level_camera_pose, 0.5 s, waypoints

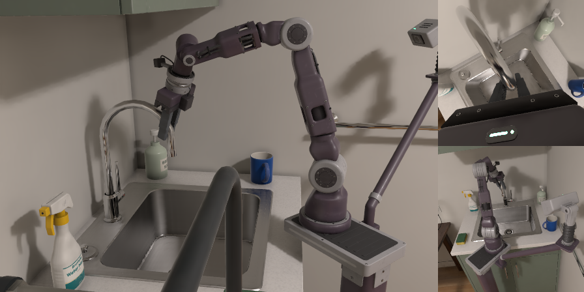R -148 338 1120, -28 91 30, 48 -14 86, 24. Camera 1520, 0 32 95, 100 2 0
R463585530472591530548486586024

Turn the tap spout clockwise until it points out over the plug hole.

R463584527474591531553486584055
